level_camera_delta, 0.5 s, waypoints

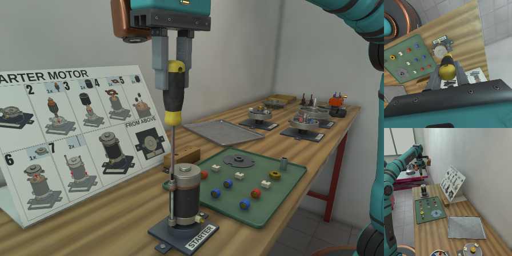R -29 49 407, 0 100 0, -72 -1 -69, 30. Camera 339, 1 29 96, 100 -3 0

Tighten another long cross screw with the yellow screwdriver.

R502502501500640499493
